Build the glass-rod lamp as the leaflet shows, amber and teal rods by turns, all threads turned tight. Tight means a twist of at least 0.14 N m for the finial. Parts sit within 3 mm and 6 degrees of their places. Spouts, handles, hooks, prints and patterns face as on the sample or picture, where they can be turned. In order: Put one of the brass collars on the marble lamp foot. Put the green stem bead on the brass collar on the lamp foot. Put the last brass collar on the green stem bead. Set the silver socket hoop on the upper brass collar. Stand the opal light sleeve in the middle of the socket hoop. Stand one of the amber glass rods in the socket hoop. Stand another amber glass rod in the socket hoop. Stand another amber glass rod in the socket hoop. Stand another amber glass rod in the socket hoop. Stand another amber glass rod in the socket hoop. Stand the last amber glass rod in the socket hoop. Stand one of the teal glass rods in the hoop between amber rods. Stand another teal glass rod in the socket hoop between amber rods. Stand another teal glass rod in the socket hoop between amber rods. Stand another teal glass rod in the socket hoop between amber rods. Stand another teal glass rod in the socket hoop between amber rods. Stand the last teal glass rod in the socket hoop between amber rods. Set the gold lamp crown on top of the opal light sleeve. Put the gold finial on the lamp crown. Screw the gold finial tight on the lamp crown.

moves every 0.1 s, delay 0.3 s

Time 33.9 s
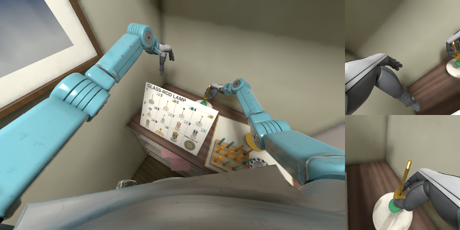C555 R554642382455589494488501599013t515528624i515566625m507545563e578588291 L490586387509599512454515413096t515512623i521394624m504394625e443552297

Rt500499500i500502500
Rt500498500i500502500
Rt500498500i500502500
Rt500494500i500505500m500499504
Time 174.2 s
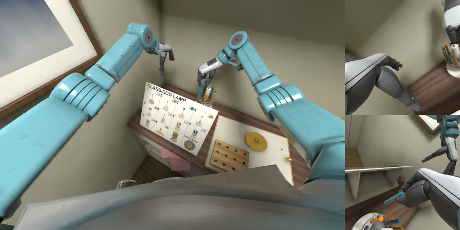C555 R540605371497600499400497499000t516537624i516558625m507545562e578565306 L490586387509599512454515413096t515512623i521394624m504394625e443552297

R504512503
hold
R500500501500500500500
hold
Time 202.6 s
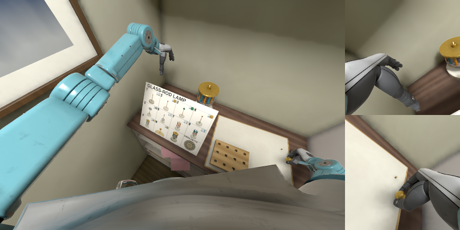C555 R663669290500600500560500580010t515528624i516562625m507543572e592603232 L490586387510599512454515413096t515512623i521394624m504394625e443552297

R483474514500494500500m500500497
R474473521500491500500
R468473527500488500500m500500497
R465474530500487500500
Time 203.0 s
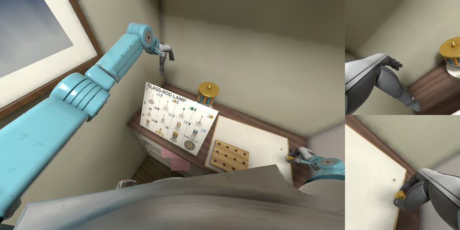C555 R660662292500600500557500582009t515529624i515563625m507543568e590604231 L490586387510599512454515413096t515512623i521394624m504394625e443552297

R464476530500486501500
R463477530500485501500m500501498
R463477531500485501500
R463478531500485501500
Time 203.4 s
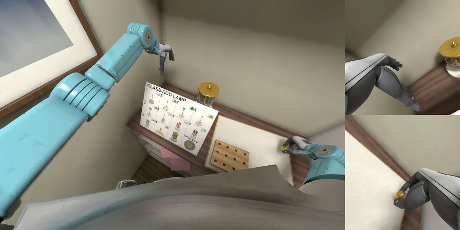C555 R647651304501600500542500591009t515529624i515563625m507544565e588605231 L490586387509599512454515413096t515512623i521394624m504394625e443552297

R463478531501484500500e503500516
R463478531501483500500e504499519
R463478532500483501500
R464478532500483501500
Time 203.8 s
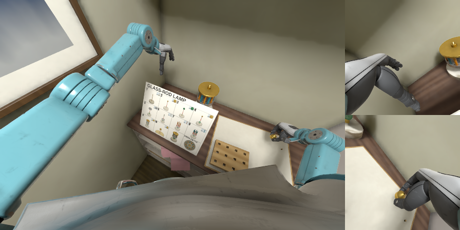C555 R630641317500600500521500598010t515529624i515563625m507545563e589605235 L490586387509599512454515413096t515512623i521394624m504394625e443552297

R464478532500483500500
R463478531500482500500
R463479531500482501500
R463479532500482501500
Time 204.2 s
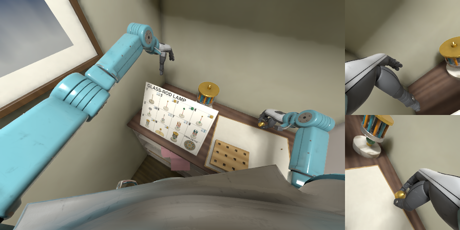C555 R614631331501600500495500600010t515529624i515563625m507545563e592603245 L490586387509599512454515413096t515512623i521394624m504394625e443552297

R463479532500482501500
R463480532501483501500e496489538
R463480532501483500500e492488539
R462480532500482500500
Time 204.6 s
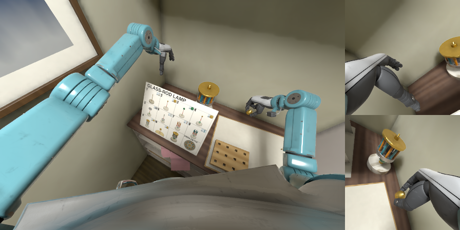C555 R598622344501600499468501595010t515529624i515563625m507545563e594599260 L490586387509599512454515413096t515512623i521394624m504394625e443552297

R462481532500482500500
R462482532501483501500
R462483532500483501500
R461484533500483500500
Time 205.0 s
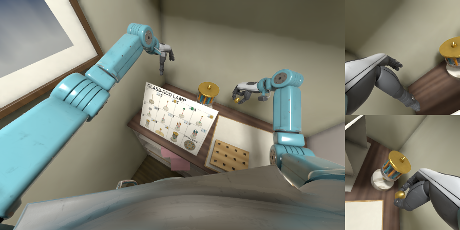C555 R582614358501600499444501583010t515529624i515563625m507545563e590592278 L490586387509599512454515413096t515512623i521394624m504394625e443552297

R461486533501484500500
R464490529501487501500
R470495524501490501500
R480500516501493500500
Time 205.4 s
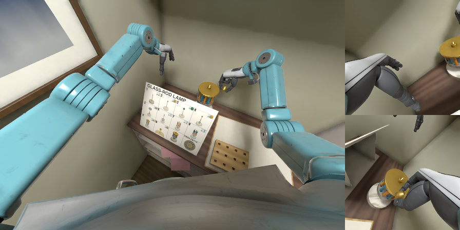C555 R565607372501600499425501566010t515529624i515563625m507545563e582581295 L490586387509599512454515413096t515512623i521394624m504394625e443552297

R490504509
R497504503500499500500
hold
R500500500
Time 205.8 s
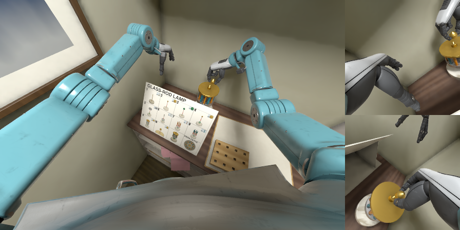C555 R554606381500600500417500555010t515529624i515563625m507545563e576574302 L490586387510599512454515413096t515512623i521394624m504394625e443552297

hold
hold
R500502499502500501500
R500505499503500502500
R500506499503500502500
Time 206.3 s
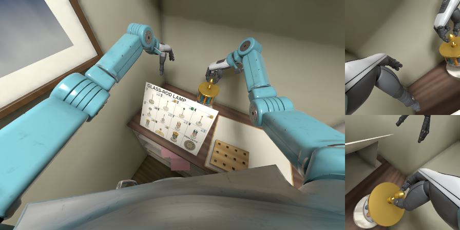C555 R553606382500600500416500555010t515529624i515563625m507545563e575574303 L490586387510599512454515413096t515512623i521394624m504394625e443552297

R500505499t502513497
R500505500
R500505500
R500506500
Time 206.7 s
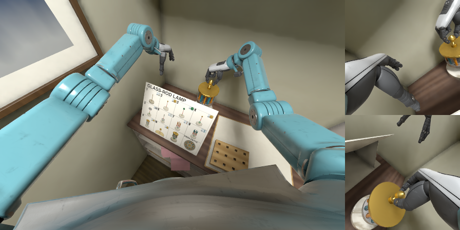C555 R553609382498600504416496555010t515529624i515563625m507545563e576577301 L490586387510599512454515413096t515512623i521394624m504394625e443552297

R500506500
R500506500
R500505500
R500500500
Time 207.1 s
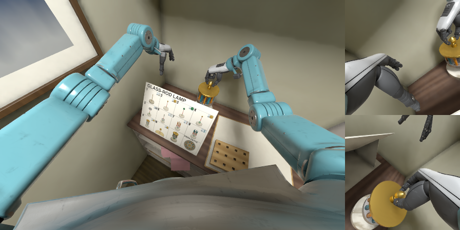C555 R553611382498600504416496555010t516529624i515563625m507545563e576577300 L490586387510599512454515413096t515512623i521394624m504394625e443552297

hold
R500500500
hold
hold
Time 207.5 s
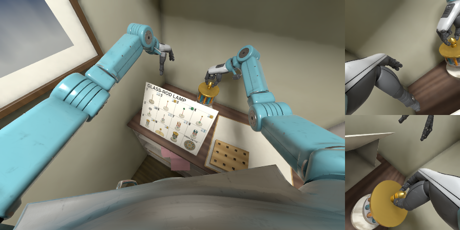C555 R553612382498600503416496555010t516529624i515563625m507545563e576577300 L490586387510599512454515413096t515512623i521394624m504394625e443552297

hold
R500500500500510500500
R500500500500522501500t502517494i503483494
R500500500499534501500t502518494i503482494
R500501501499544502500
R500500501500549502500
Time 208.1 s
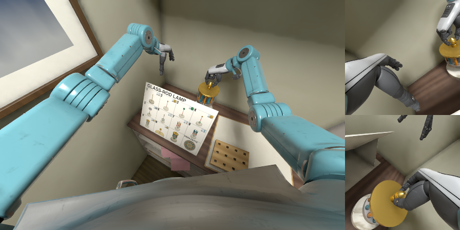C555 R553611382498600503423497563010t515529624i515563625m507545563e576581297 L490586387510599512454515413096t515512623i521394624m504394625e443552297

R500500500499550502500e475518488
R500500500499550502500e477509495
R501500500499550502500e486500503
R501500500499549501500e491492510
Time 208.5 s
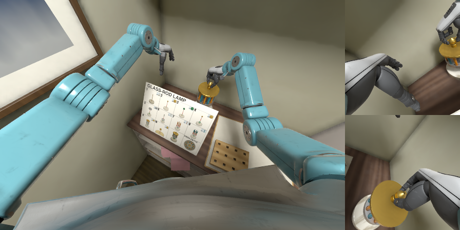C555 R553612382498600503477496597009t515529624i515563625m507545563e569591291 L490586387510599512454515413096t515512623i521394624m504394625e443552297

R500500500499549501500e491484518
R501501500499550502500e487478522
R501500500499550502500
R501500500499550501500
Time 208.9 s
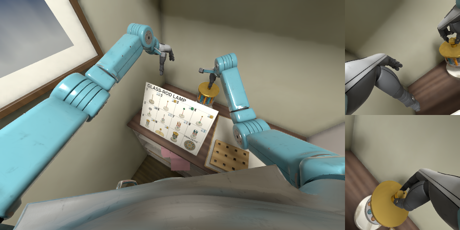C555 R553612382498600503548498588009t515530624i515563625m507545563e564588294 L490586387510599512454515413096t515512623i521394624m504394625e443552297

R501500500499546501500
R500500499500529501500
hold
hold
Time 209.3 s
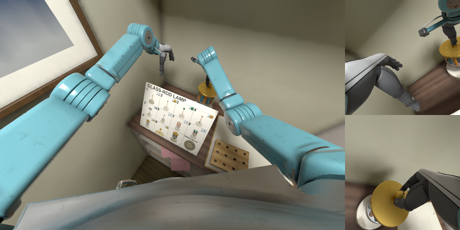C555 R554612382498600503595501532010t515529624i515562625m507544563e551575304 L490586387510599512454515413096t515512623i521394624m504394625e443552297

R500500500499500500500
hold
R500500500500500500500
Rt501514496i502487496
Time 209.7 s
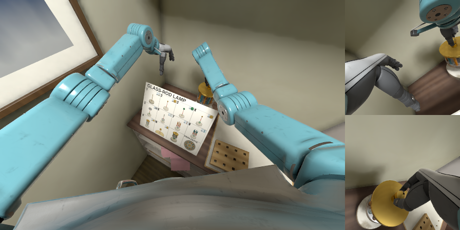C555 R554612382498600504599501515010t516529624i515562625m507544563e549572306 L490586387510599512454515413096t515512623i521394624m504394625e443552297

R501500500500498500500t501505499i501495499
R501500500500495500500t500499500i500501500
R500500500500486500500t500499500i500501500
R500501500500474499500t500499500i500502500e521523488
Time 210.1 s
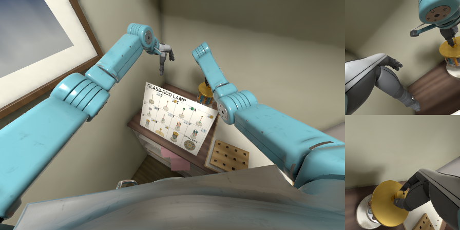C555 R554612382498600504599501516010t516529624i515562625m507544563e549572306 L490586387510599512454515413096t515512623i521394624m504394625e443552297

R500501501500461499500t500498500i500502500
R500500501500450499500t500496500i500504500
R500500500500445499500
R499500500500444499500
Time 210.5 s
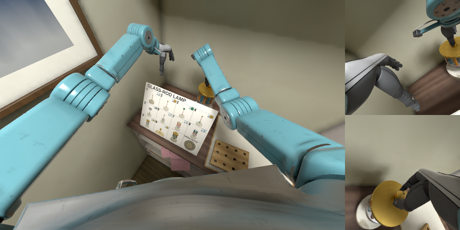C555 R554612382499600503590500543014t516526624i515565626m507544563e557581301 L490586387510599512454515413096t515512623i521394624m504394625e443552297

R499500500500445499500t499501500i500502500m500499505e542502488
R500499500500445499500m500500506
R500499500499444500500m500500506
R500499501499444500500m499500506
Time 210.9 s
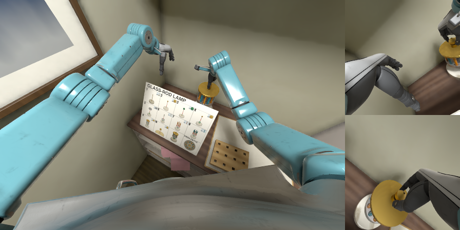C555 R553612382499600501531499595019t516523624i515568626m507544563e575587293 L490586387510599512454515413096t515512623i521394624m504394625e443552297

R500499501500445501500m499500502
R501499501500449501500t500503500i500496500m500500504
R500498501500469501500t500505500i500494500m500500503
R500499501500491501500t500505500i500494500
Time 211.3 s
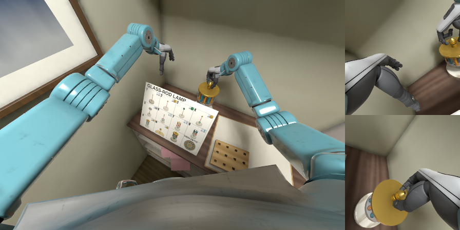C555 R553612382501600500451501587018t515524624i515570626m506544571e584579296 L490586387510599512454515413096t515512623i521394624m504394625e443552297

R500500500500502500500t500505500i500493500
R500500500500506500500t500501500i500497500
R500500500500514500500t501507498i501492497m500500499
R501500500500524500500t501514496i502485495m500500497
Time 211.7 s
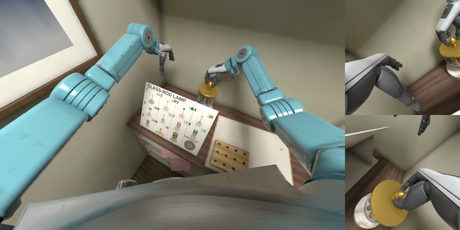C555 R553612382500600500423500564012t515528625i515565626m506544574e584575299 L490586387510599512454515413096t515512623i521394624m504394625e443552297

R501501500500538500500t502519494i503481493
R501500500500549500500m500500497
R500500500500554500500t502518494i503481493m500500497e481518493
R500500500500555500500m500500497
